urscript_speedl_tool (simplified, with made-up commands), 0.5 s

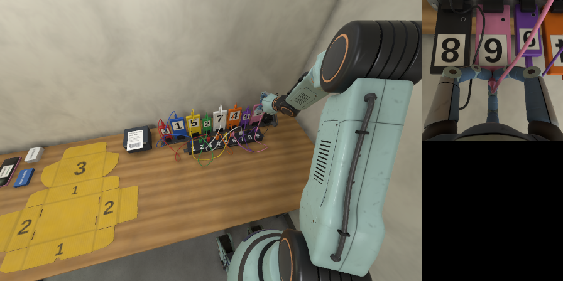R 259 572 633, -18 67 72, -92 -37 12, 6, tips 0 -11 130, 9 4 130, -11 7 131. Base. Camera 1509, 0 82 58, 100 0 0

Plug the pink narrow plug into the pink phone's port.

speedl(in_tool([-0.029, 0.013, -0.022, 0.52, 0.07, -0.20]), a=5)
rq_move(255)
set_thumb([0.000, 0.008, -0.003])
set_index([-0.009, -0.005, -0.004])
set_middle([0.010, -0.006, -0.006])
set_base([0.000, 0.000, 0.000])
